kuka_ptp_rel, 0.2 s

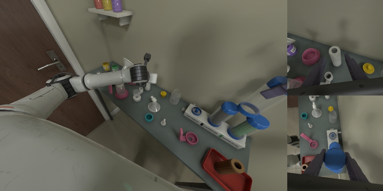R joints 119 57 -94 97 -66 89 -15, 481 -237 309, 18 29 -94, 85 -53 0, 58. L joints 60 41 -67 113 -156 89 75, 589 206 120, 72 16 -68, 21 -98 0, 60. Torso joints 391. Base. Camera 141 31 508, 61 27 -75, 40 -92 0

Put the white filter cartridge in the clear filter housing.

R: PTP_REL {A1 0.15, A2 -0.01, A3 0.08, A4 -0.08, A5 0.10, A6 0.18, A7 0.01}
R: GRIP(47.9)
L: PTP_REL {A1 0.34, A2 -0.57, A3 -1.84, A4 -4.75, A5 -0.56, A6 -4.39, A7 -0.23}
SET_torso({t1 -1.4})
